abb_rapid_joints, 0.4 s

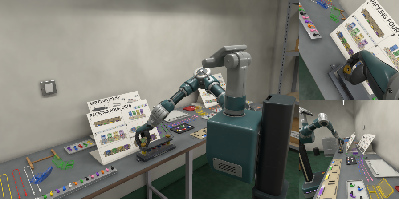R joints 119 32 -130 113 62 -47 83, 549 -45 86, 0 -1 -100, 98 20 0, 21, tips 14 27 124, 23 63 125, 6 61 124, -10 43 56, -22 42 51. Torso joints 603. Base. Camera -186 806 668, 60 -75 -27, -79 -61 -5
MoveAbsJ [118.6,31.7,-129.6,112.6,62.3,-47.3,83.0], vmax, fine, tool0;
g_MoveTo 20.6;
Set_thumb [13.5,26.6,124.0];
Set_index [23.3,63.0,124.6];
Set_middle [5.9,61.4,124.3];
Set_ring [-9.8,43.1,55.8];
Set_little [-21.8,41.8,51.0];
Set_torso [603.3];
Set_base [0.0,0.0,0.0];

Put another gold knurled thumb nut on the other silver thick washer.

MoveAbsJ [111.8,20.5,-120.4,104.9,71.3,-82.6,123.6], vmax, fine, tool0;
g_MoveTo 5.5;
Set_thumb [17.5,44.1,119.5];
Set_index [22.5,56.7,122.8];
Set_middle [5.9,59.1,123.9];
Set_ring [-10.0,42.5,56.0];
Set_little [-21.4,41.8,51.0];
